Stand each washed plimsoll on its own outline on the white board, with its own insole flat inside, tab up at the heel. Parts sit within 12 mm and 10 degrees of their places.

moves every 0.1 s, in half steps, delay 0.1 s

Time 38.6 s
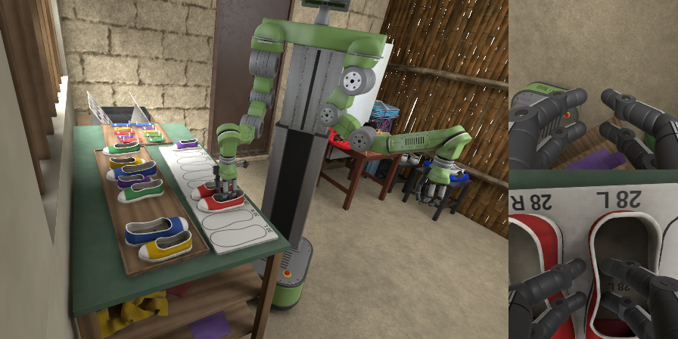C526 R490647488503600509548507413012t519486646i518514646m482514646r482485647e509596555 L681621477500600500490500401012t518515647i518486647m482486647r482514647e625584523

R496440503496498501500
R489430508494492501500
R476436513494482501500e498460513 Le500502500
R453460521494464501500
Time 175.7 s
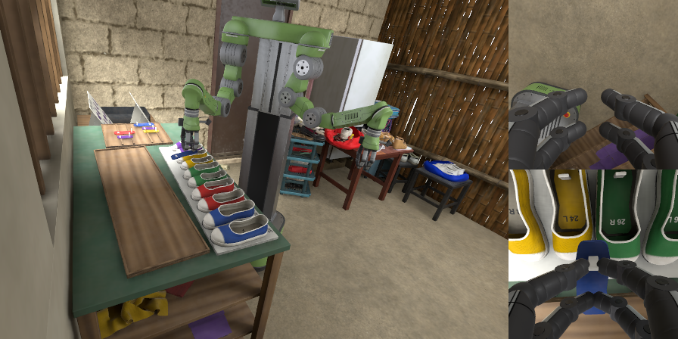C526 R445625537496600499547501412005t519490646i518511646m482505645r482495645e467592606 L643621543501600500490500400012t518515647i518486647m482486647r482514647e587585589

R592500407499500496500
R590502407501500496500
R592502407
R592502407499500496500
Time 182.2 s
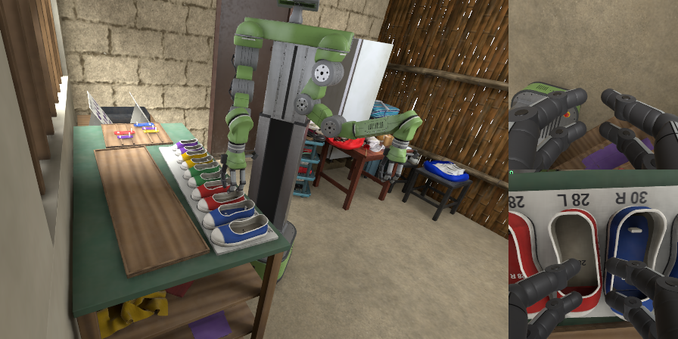C526 R491632481500600499547499412022t519481646i518520647m482519646r482481647e491592558 L660621516500600500490500401012t518515647i518486647m482486647r482514647e603585562

R406500595
R406500595
R406500595
R406502595502498502500
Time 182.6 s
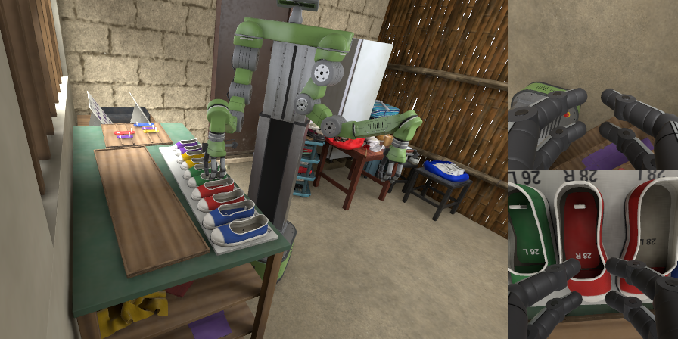C526 R474631498500600499547499412022t519481646i518520647m482520646r482481647e486597570 L660621516500600500490500401012t518515647i518486647m482486647r482514647e604585562

R404502596501498504500
R405502598499500504500
R407502597499500506500
R406500595499500506500
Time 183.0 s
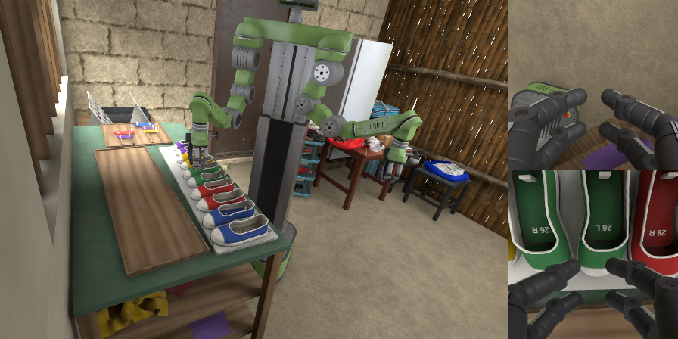C526 R451632521498600497548498412022t519481646i518520647m482520646r482481647e481599589 L660621516500600500490500401012t518515647i518486647m482486647r482514647e604585562

R406500595499500506500
R406502595499500506500
R404502596499500506500
R405502598499500506500
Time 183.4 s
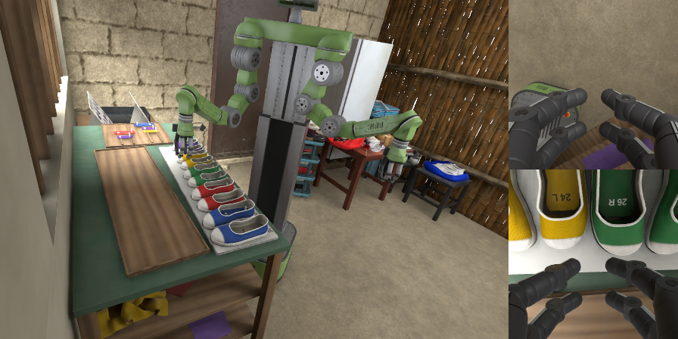C526 R432631541494600495548498412022t519481646i518520647m482520646r482481647e480601598 L660621516500600500490500401012t518515647i518486647m482486647r482514647e604585562

R407502597499500506500
R407500597499500506500
R407500597499500506500
R407502597500500508500
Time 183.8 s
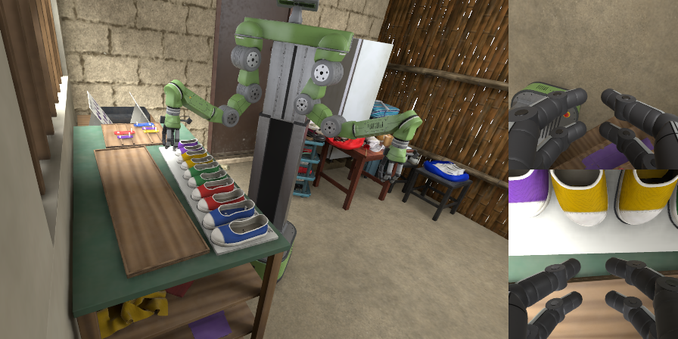C526 R412631561491599493548499413022t519481646i518520647m482520646r482481647e476601603 L660621516500600500490500401012t518515647i518486647m482486647r482514647e604585562

R407502597500500508500
R405500598499500506500
R406500595499500506500
R406500595497500507500
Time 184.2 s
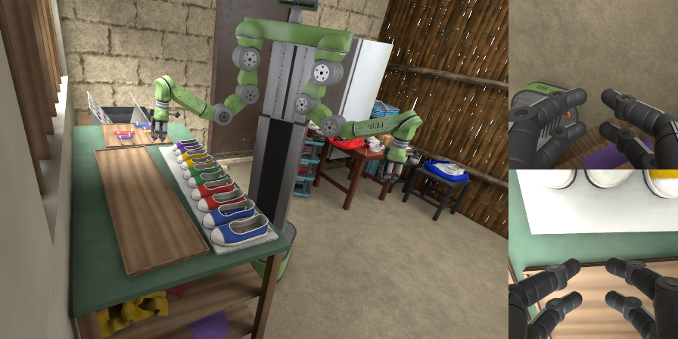C526 R394632578487599492549499413022t519481646i518520647m482520646r482481647e469601605 L660621516500600500490500401012t518515647i518486647m482486647r482514647e604585562

R407500597497500507500
R409500597499500506500
R409500597499500506500
R407500597498500509500
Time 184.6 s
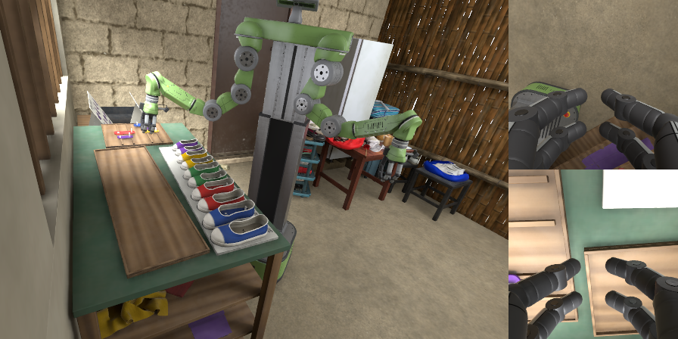C526 R375632598484598490549499413022t519481646i518520647m482520646r482481647e456598610 L659621516500600500490500401012t518515647i518486647m482486647r482514647e604585562

R407502597498500509500
R409504597497500507500
R410506595497500507500
R417504587498502509500
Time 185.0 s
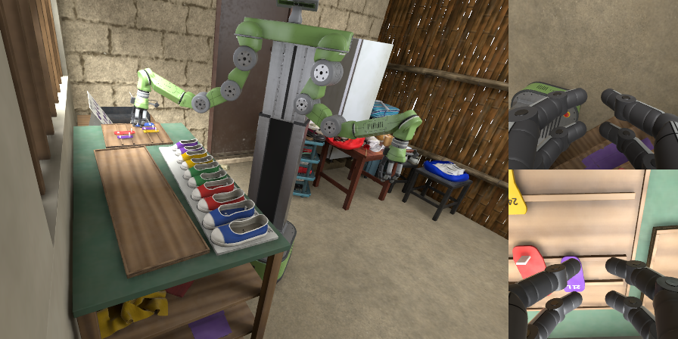C526 R355633618480597487550499413022t519481646i518520647m482520646r482481647e441591618 L659621516500600500490500401012t518515647i518486647m482486647r482514647e604585562

R431504574
R451502552
R470502532501500504500
R487502517
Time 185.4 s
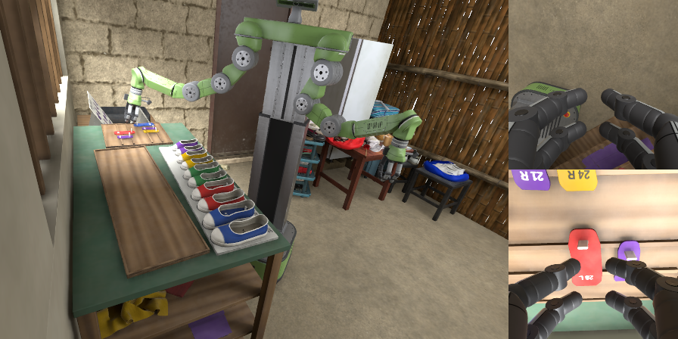C526 R339634634478596486549499413022t519481646i518520647m482520646r482481647e428579627 L659621516501600500490500401012t518515647i518486647m482486647r482514647e604585562

hold
hold
hold
R502498500
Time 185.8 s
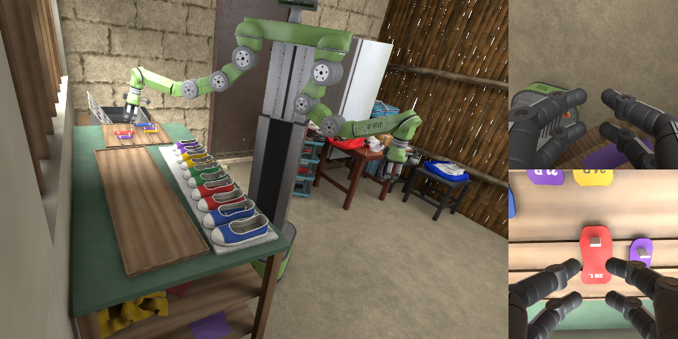C526 R338634635476596486549500413022t519481646i518520647m482520646r482481647e428579627 L659621516501600500490500401012t518515647i518486647m482486647r482514647e604585562

hold
R504498497
R506498497
hold
hold
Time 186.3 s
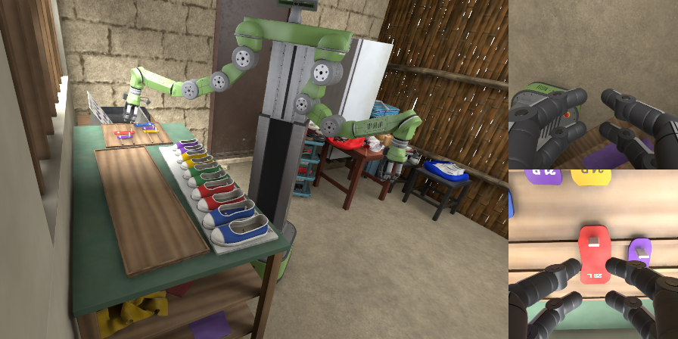C526 R338634635476596486549500413022t519481646i518520647m482520646r482481647e428579627 L659621516501600500490500401012t518515647i518486647m482486647r482514647e604585562

hold
R500510498
R497526496
R497538496
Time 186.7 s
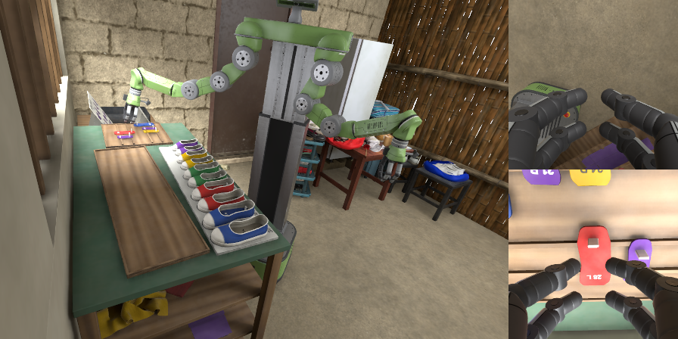C526 R338637634476596486549500413022t519481646i518520647m482520646r482481647e428579627 L659621516501600500490500401012t518515647i518486647m482486647r482514647e604585562

R500542498 L502500500
R502536498
R502528500t500502500i500497500m500498500r500503500
R502520502t500504500i500495500m500496500r500505500
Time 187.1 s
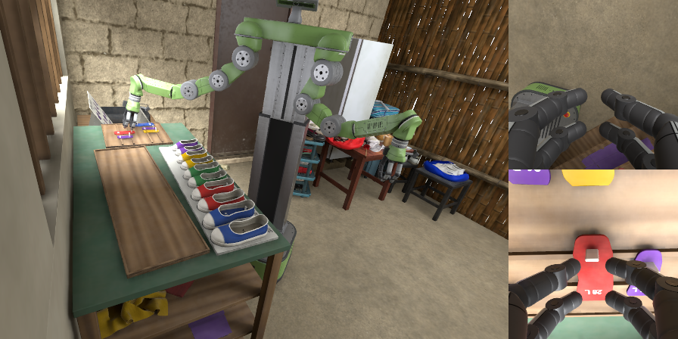C526 R337645634477596486549500413022t519481646i518520647m482519646r482481647e427580627 L659621516501600500490500401012t518515647i518486647m482486647r482514647e604585562

R502510502t500504500i500495500m500496500
Rt500504500i500495500m500496500r500505500
Rt500504500i500495500m500496500r500505500
Rt500504500i500495500m500496500r500505500
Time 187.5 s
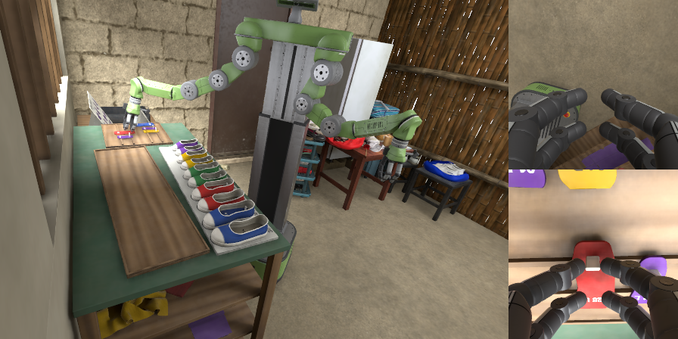C526 R337647634477596486549500413012t519486646i518514647m482515646r482486647e427580627 L659621516501600500490500401012t518515647i518486647m482486647r482514647e604585562

Rt500499500i500500499m500496500r500505500
Ri500500499m500495500r500505500
Rm500495500r500505500
Rm500495500r500505500
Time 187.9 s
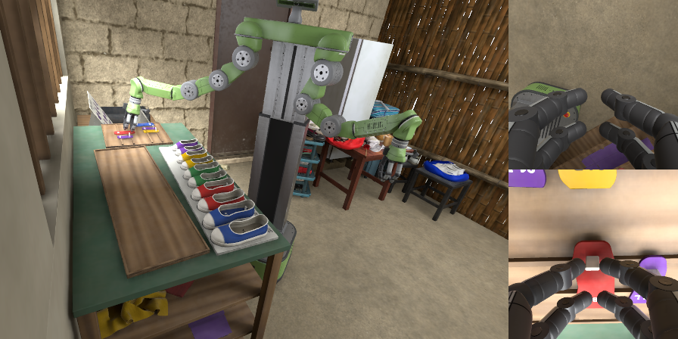C526 R337647634476596486549500413013t519485647i518514647m482510646r482492647e427580627 L659621516501600500490500401012t518515647i518486647m482486647r482514647e604585562

Rm500495500
Rt500504499i500495499m500496498r500505498
Rt500510497i500486495m500487494r500513493
Rt500516493i500479490m500480488r500521487
Rt500516493i500478489m500478488r500523487
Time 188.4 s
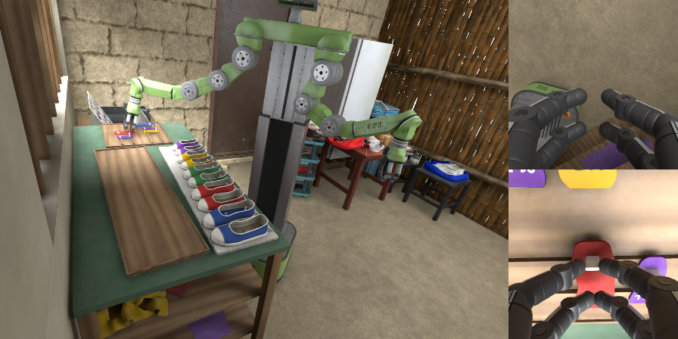C526 R337647634476596486549500413010t519486646i518512646m482507646r482495647e427580627 L659621516501600500490500401012t518515647i518486647m482486647r482514647e604585562

R502494500i500478489
R502478500
R502456502
R502428502
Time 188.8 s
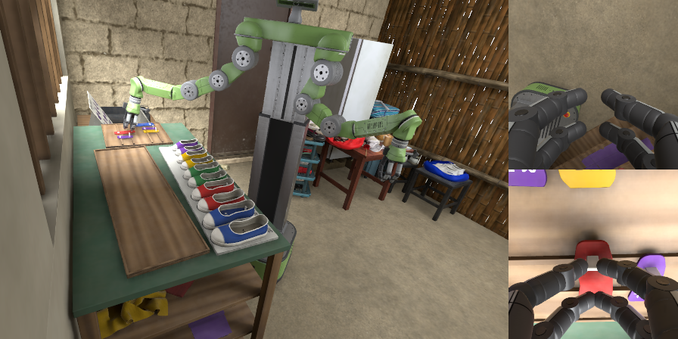C526 R337644634476596487549500413006t519488646i518511646m482506646r482496646e428580627 L659621516501600500490500401012t518515647i518486647m482486647r482514647e604585562

R504408499
R510416490
R522442477
R541470458
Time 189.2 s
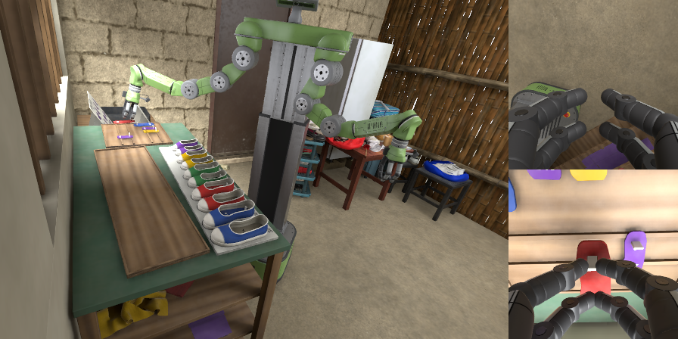C526 R339628633476596487549500413005t519489646i518510645m482506646r482496646e429579626 L659621516501600500490500401012t518515647i518486647m482486647r482514647e604585562

R559490438502500498500
R574498421501500496500
R585498410501500496500
R590500407501500494500
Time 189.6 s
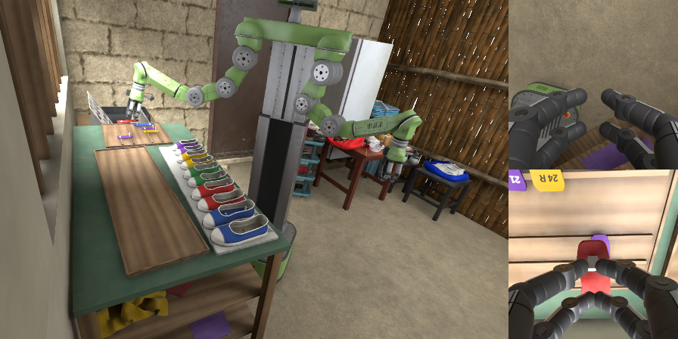C526 R349625621477596487549501413005t519489646i518510645m482506646r482496646e437587620 L659621516501600500490500401012t518515647i518486647m482486647r482514647e604585562

R592500407501500494500
R590500407
R591502409501500496500
R591502409501500494500
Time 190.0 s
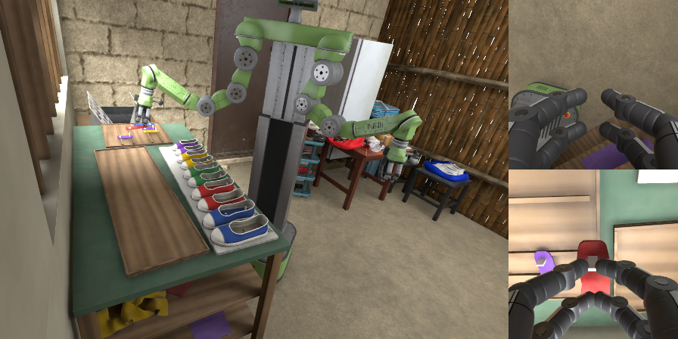C526 R371625599479597489549501413005t519489646i518510645m482506646r482496646e456597609 L659621516501600500490500401012t518515647i518486647m482486647r482514647e604585562

R591500409501500494500
R591500409501498494500
R593500411501498494500
R593502411501500494500
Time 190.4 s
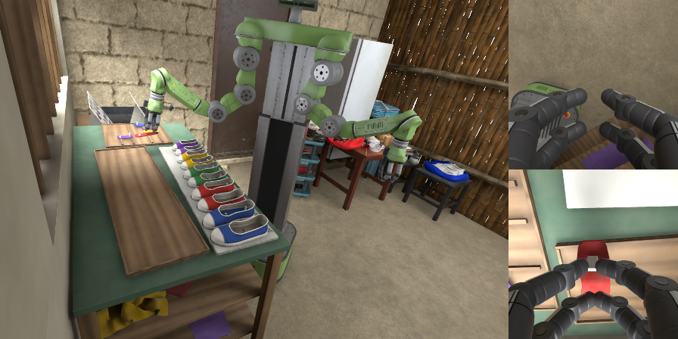C526 R390625579482598490549500413005t519489646i518510645m482506646r482496646e468599605 L659621516501600500490500401012t518515647i518486647m482486647r482514647e604585562

R593502411501500496500e548498487
R593500411501500496500
R591500413501500494500
R593502413501500494500
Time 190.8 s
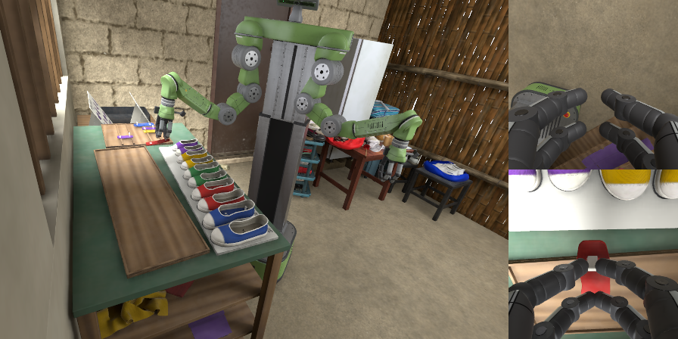C526 R407625562484598492548501412005t519489646i518510645m482506646r482496646e476599602 L660621516501600500490500401012t518515647i518486647m482486647r482514647e604585562

R593500413501498494500
R594502415
R594502415501500496500
R594500415501500496500
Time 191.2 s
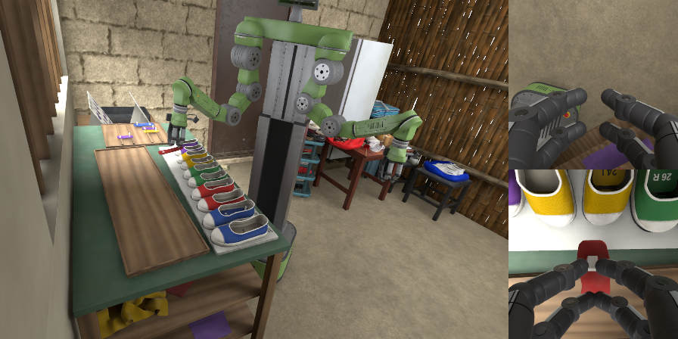C526 R430625541487599493549501413005t519489646i518510645m482506646r482496646e481599597 L660621516501600500490500401012t518515647i518486647m482486647r482514647e604585562

R594498417501500494500
R594498417
R594500417501500496500
R594500419501500494500
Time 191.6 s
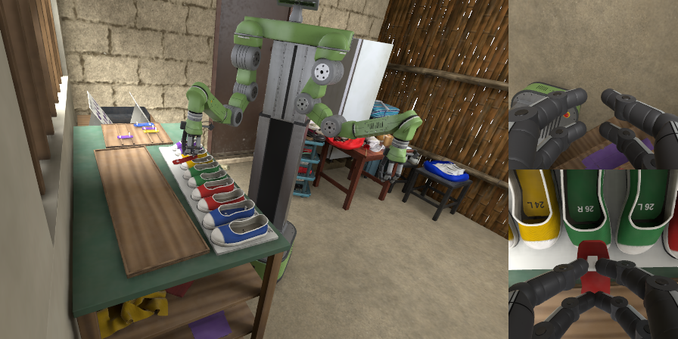C526 R448625525489599495548501412005t519489646i518510645m482506646r482496646e483597591 L660621516501600500490500401012t518515647i518486647m482486647r482514647e604585562

R596498418
R596500418499500496500
R596502418501500496500t500514493i500481491
R594504419501500494500
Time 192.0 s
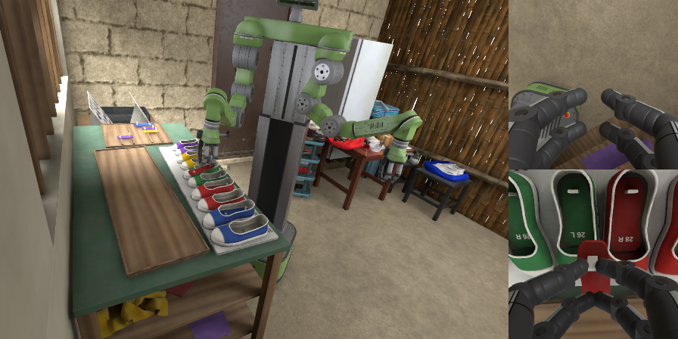C526 R471625505492600497548501412005t519489646i518510645m482506646r482496646e488594574 L660621516501600500490500401012t518515647i518486647m482486647r482514647e604585562

R595504421
R586502428499498496500
R574500439499498496500
R551502458499500496500
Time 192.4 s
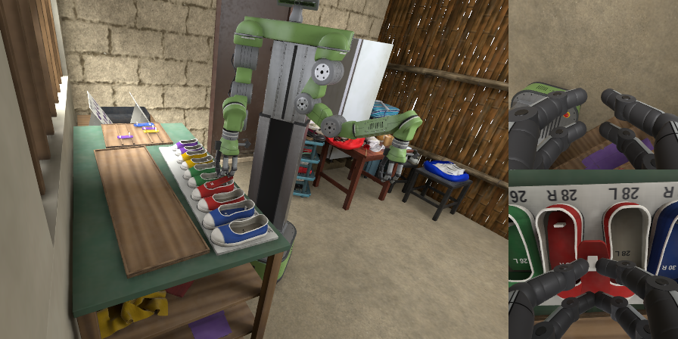C526 R490627488495600498548501412005t519489645i518510645m482506646r482496646e494591560 L660621516501600500490500401012t518515647i518486647m482486647r482514647e603585562

R532502476
R512500490
hold
R498498502498500498500
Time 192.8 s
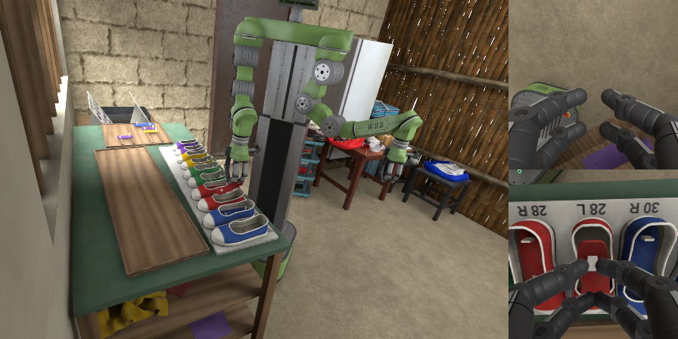C526 R497627483496600498548501412005t519489645i518510645m482506646r482496646e496590557 L660621516500600500490500401012t518515647i518486647m482486647r482514647e603585562

hold
hold
hold
hold
R496498503
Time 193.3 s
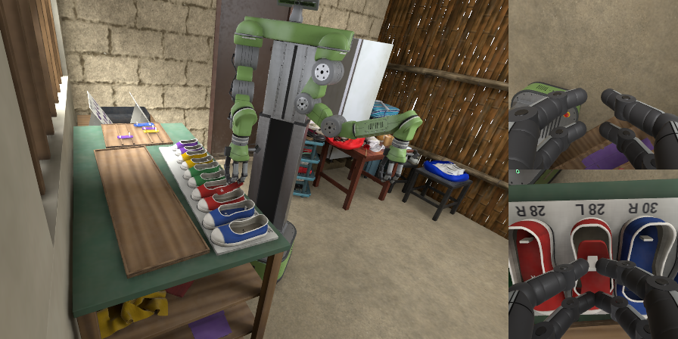C526 R497627483496600498548500412005t519489645i518510645m482506646r482496646e496590558 L660621516500600500490500401012t518515647i518486647m482486647r482514647e603585562

R495498505
hold
hold
hold
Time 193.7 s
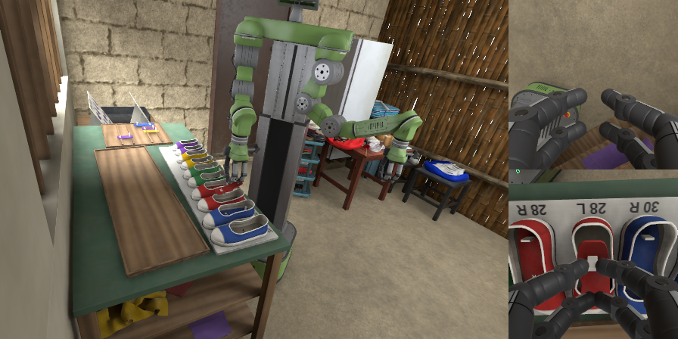C526 R496627483496600498548500412005t519489645i518510645m482506646r482496646e495590558 L660621516500600500490500401012t518515647i518486647m482486647r482514647e603585562

R500508502502500498500
R498520502503498495500
R498528502503498495500
R498534502501500496500
